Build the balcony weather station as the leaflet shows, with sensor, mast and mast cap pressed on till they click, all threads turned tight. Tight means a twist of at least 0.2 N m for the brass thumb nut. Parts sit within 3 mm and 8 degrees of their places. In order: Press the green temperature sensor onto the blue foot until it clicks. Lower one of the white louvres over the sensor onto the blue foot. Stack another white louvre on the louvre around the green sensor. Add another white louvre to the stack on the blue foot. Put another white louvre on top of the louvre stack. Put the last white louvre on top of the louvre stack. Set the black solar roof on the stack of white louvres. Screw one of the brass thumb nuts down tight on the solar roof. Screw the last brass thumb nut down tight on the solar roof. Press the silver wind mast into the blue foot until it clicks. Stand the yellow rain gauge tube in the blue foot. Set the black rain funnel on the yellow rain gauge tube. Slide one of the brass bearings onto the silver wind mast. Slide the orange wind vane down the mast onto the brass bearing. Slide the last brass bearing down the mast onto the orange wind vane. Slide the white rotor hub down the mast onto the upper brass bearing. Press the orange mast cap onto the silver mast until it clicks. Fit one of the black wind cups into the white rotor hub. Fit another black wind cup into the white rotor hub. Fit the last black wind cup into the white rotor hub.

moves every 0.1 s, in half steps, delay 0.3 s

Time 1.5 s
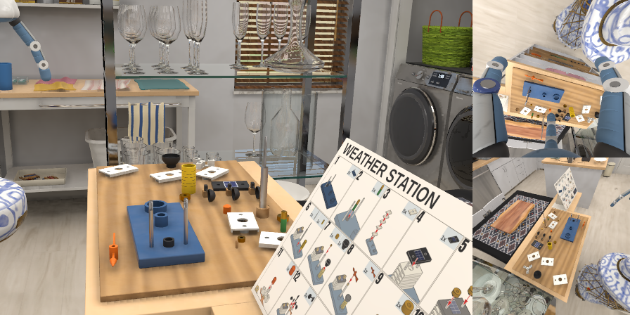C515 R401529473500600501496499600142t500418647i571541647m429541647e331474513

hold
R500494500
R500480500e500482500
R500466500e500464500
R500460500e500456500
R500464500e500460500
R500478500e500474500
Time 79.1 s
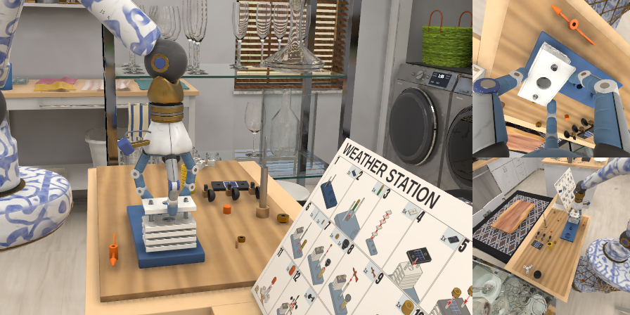C515 R472585480500600501471499596068t500451646i532520646m467520646e407472490

R500512500
R500522500
R501522502
R500512500
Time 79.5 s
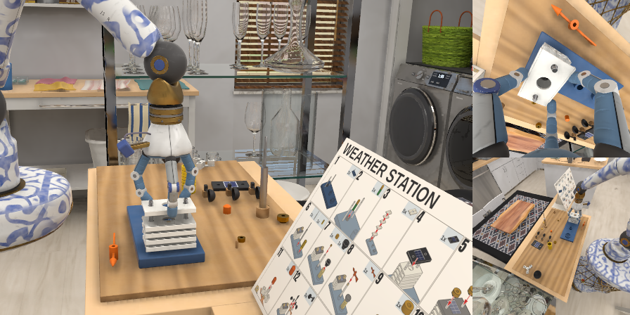C515 R472585480500600501472499596068t500451646i532520646m467520646e407473490

R500506500
hold
hold
Rt500507500i498495499m500496500
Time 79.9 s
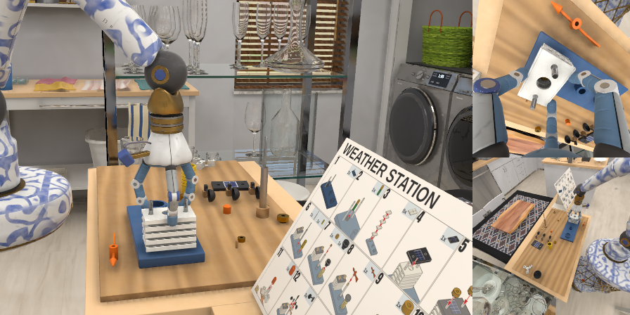C515 R472589480500600501472499596068t500451646i532520646m467520646e410474489

Rt500501500i499500500m500500501
Rt500499500i501500500m499501500
Rt500499500i502500500m498501500
Rt500498500i503500500m497501500
Rt500498500i503501500m497501500
Rt500495500i511505500m491504500
Rt500496500i512505500
Rt500499500i508503500
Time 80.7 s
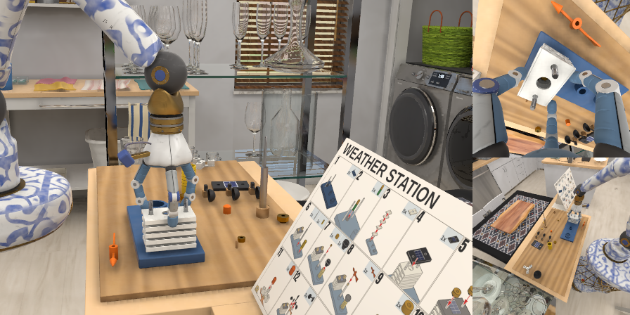C515 R472589480500600501472499596073t500449647i533522646m465522646e410474489

Rt500503500
Rt500504500i501499500
hold
hold
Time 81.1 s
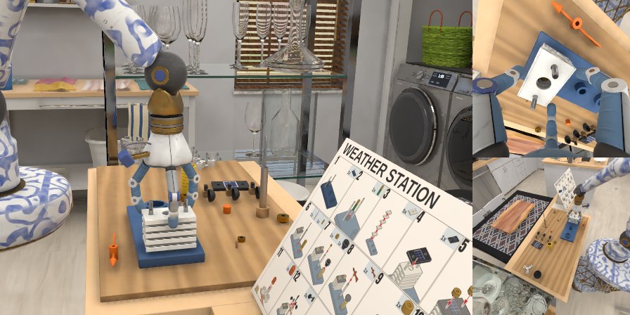C515 R472589480500600501472499596088t500445647i544526646m457525646e410474489

hold
R499476503
R501450509t500503500i498499500m501499500
R508438536500502500500i495498500m504497500
R517440566t500502500i498499500m501499500
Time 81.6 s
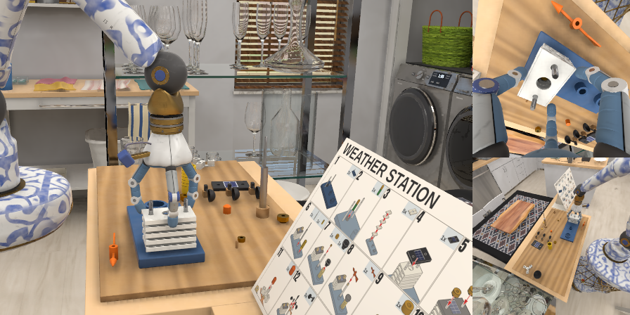C515 R472589480500600501472499596086t500449647i544525646m457526646e410474489

R527456596500504500500t500503500i496498500m504497500
R532476614500506500500t500501500i501500500m499500500
R532492621
R535502624501504502500t500499500
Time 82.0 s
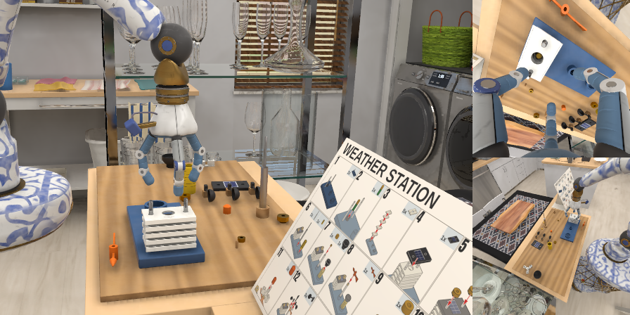C515 R475576490501600501473499596081t500451647i541524646m459524646e405471494

R533510623502506499500
R535516624502506499500
R533522623502504499500
R532526621502504499500
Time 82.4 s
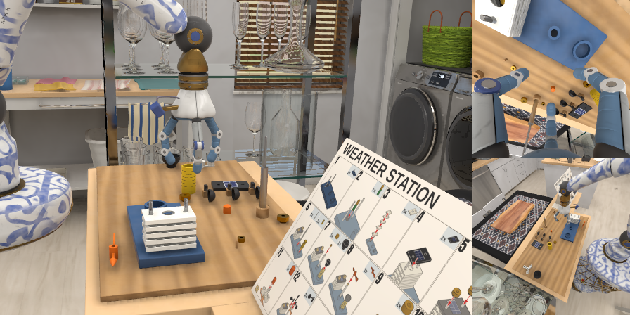C515 R482575516500600501476499597080t500452647i542524646m458524646e410472501

R534530620502504499500
R534534620502504499500
R534540620502504499500
R532544617502504499500
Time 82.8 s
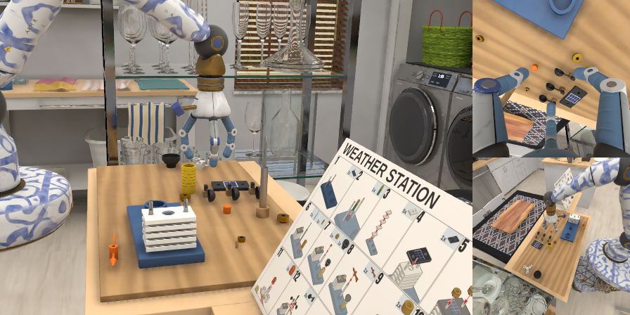C515 R489580543499600500480499598081t500452647i542524646m458524646e422479510

R530550608501504497500
R527556596501504497500
R518554565
R512548535
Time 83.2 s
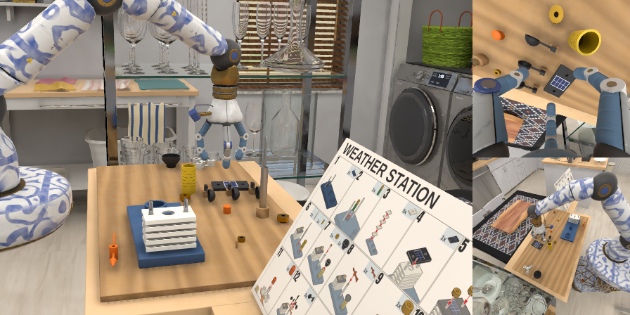C515 R495589568498600500483500599081t500452647i542524646m458524646e434491523

R506534513
R502520503
R500510500
R502504499
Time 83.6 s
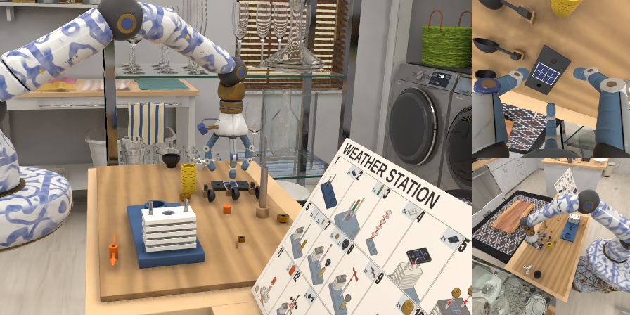C515 R499600581499600500485500599081t500452647i542524646m458524646e440504534

R502502499
hold
hold
hold
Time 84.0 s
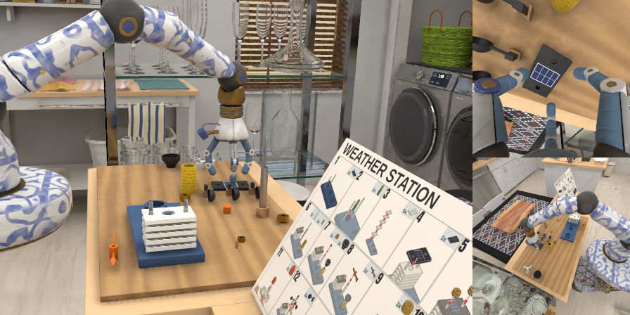C515 R499602581499600500485500599081t500452647i542524646m458524646e441505535

R501516497501502502500
R501530497
R502530499
R500520500
hold
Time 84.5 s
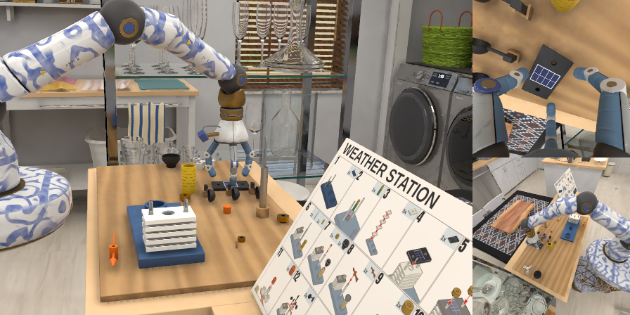C515 R499605581499600501486499599081t500452647i542524646m458524646e441506535

R500504500m500500501
Ri497499501m503499501
Ri492496501m507496501
R499504498500500500500i489494500m511494500
hold
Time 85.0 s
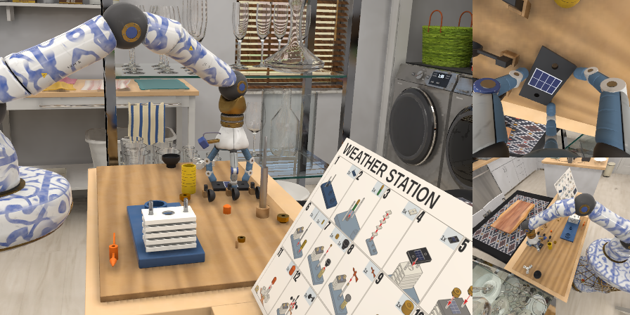C515 R499608581499600501486499599081t500451647i542524646m458524646e443508535

Ri489495500m511494500
Ri489494500m510494500
Rt500501500i489494500m506496500
Rt500501500i495497499
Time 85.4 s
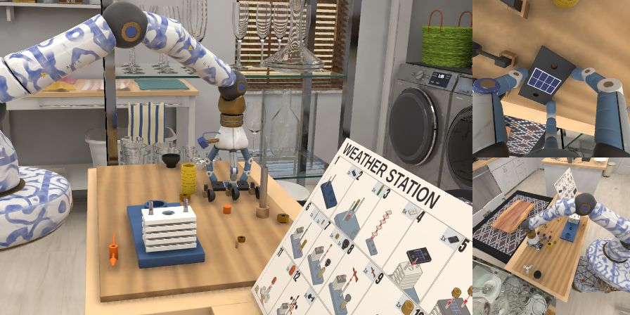C515 R499608581499600502486498599075t500450647i539522647m464521647e442508535

Ri494497499m506496499
Rt500501500
Rm506496499
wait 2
Rt500501500
Ri498499500m502498499
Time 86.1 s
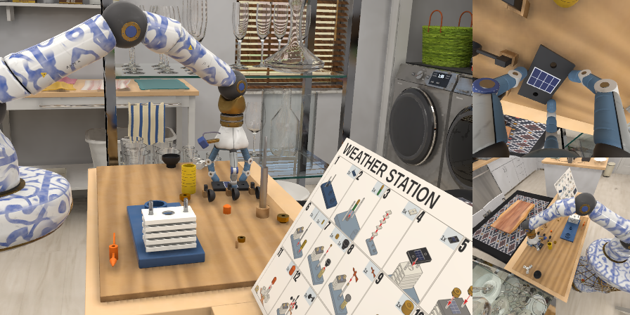C515 R499608581499600502486498599071t500449647i534520647m466520647e442508535

Rt500505500i494496499m507495498
Rt500510499i488493497m512492496
Rt500513498i484490495m516490495
hold
R502504499t500513498m512490496
hold
Rt500513499m509491497
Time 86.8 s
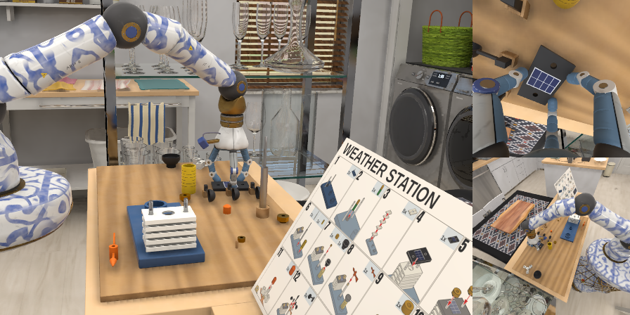C515 R499608581499600501486498599062t500450646i527519646m473519645e443508535

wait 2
R502496499
R499486496
R496466483
R490446468501498502500
R482434435503496501500
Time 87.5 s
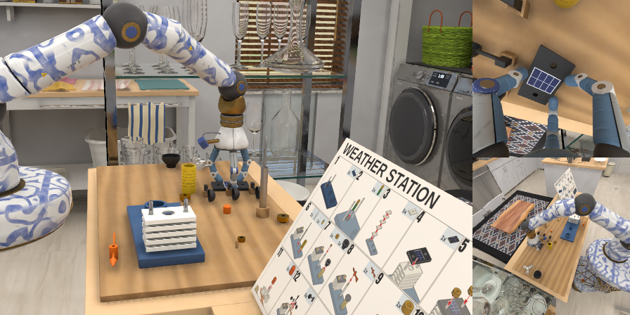C515 R499608581499600501486499599057t500450646i524518645m476518645e442508535

R474432402503496501500
R468434383503496501500i497491498m503491497
R465440378502496503500
R464448377502496503500
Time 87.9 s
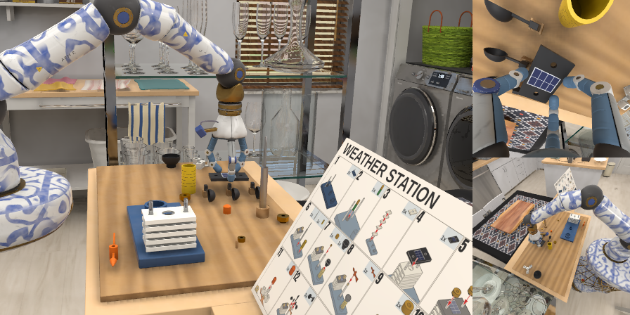C515 R497598573499600502484498599054t500451646i521518644m479518645e439498528

R465450376502494503500
R465454376502494503500
R465458371502496503500
R465462371502496503500
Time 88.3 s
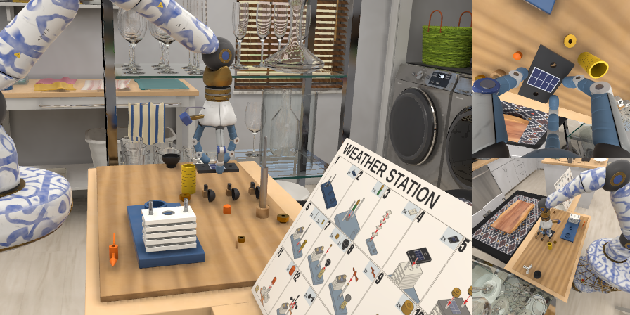C515 R490585548499600505482495598054t500450647i521518644m479518644e427483512

R463464372502494503500m502490498
R462468371501494502500
R464474370503496501500
R466482373504496502500
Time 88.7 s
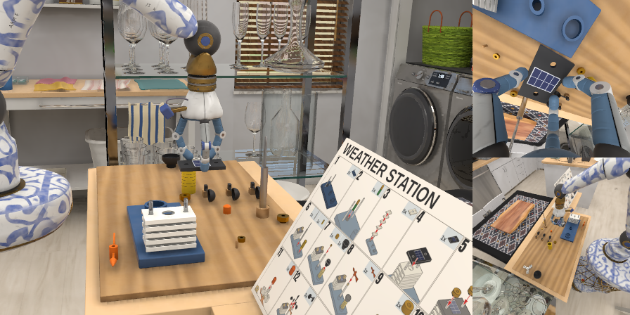C515 R483575521498600508478492597054t500450647i521518644m479518644e414474500

R467494382502496503500i496493498m504492498
R476512409501496502500
R484526441
R492526471
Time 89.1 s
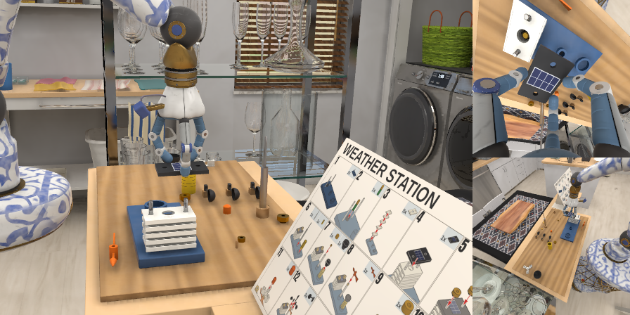C515 R475570494498599511474489596054t500450647i521517644m479517644e404470493

R497518492
R500512500
R501506502
hold
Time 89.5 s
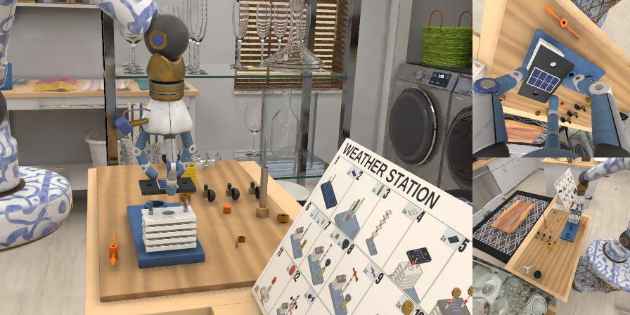C515 R472574479498599512473488595054t500450647i521518644m479518645e404471489

hold
R501506502498498497500
R502514503495498496500
R502516503495500496500
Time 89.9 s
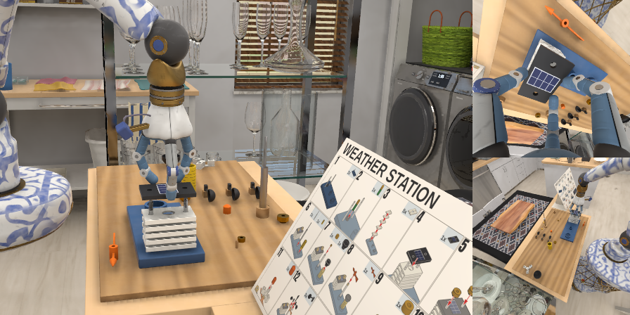C515 R472576480497599511473488596054t500450647i521518644m479518645e404472488

R501514502
R500512500
R500508500
R500504500
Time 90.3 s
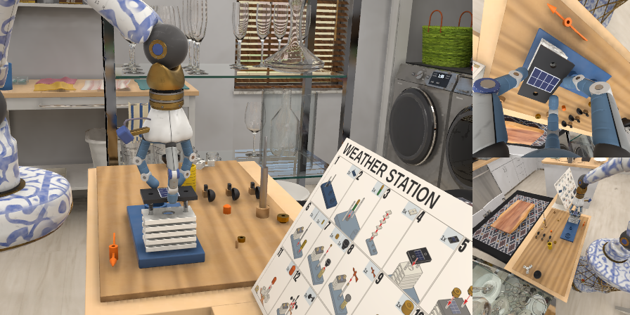C515 R472578480500600509472491596054t500450647i521518644m479518645e405472489

R500502500
hold
hold
hold
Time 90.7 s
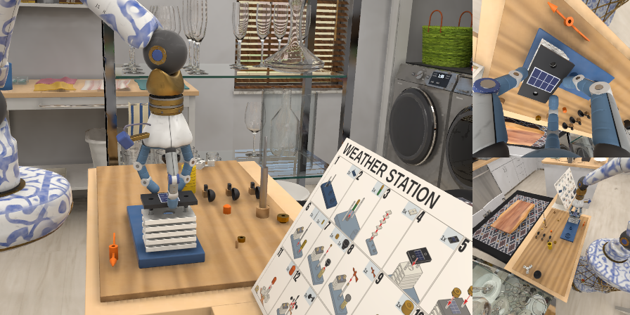C515 R472580480500600509472492596054t500450647i521518644m479518645e405472488

R500510500
R500522500
R500522500
R500514500
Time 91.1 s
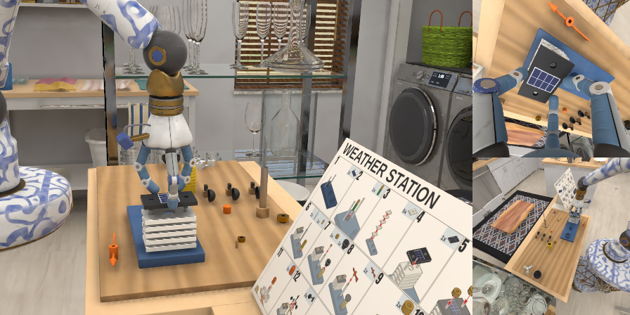C515 R472580480500600509472492596054t500450647i521518644m479518645e405472488

R499508498
hold
hold
R500500500i498491498m505491497
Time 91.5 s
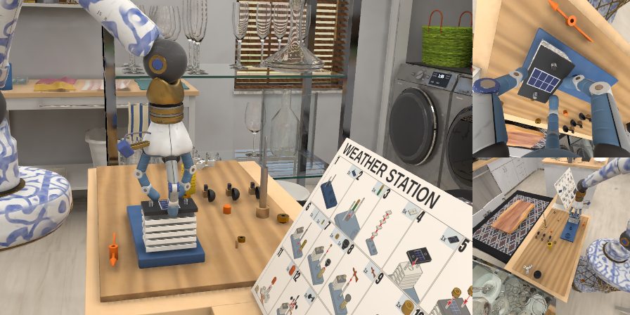C515 R472584480500600508472492596054t500451646i520518644m479518645e407473487

R498494501
R498492501
R499492498
hold
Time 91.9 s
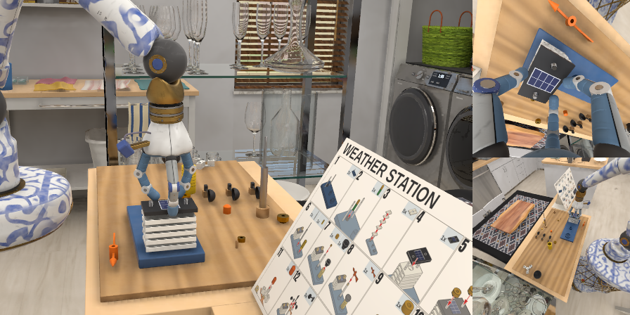C515 R472584480500600508472492596053t500451646i520518644m479518645e407473488

hold
hold
R500506500
R500512500499500498500
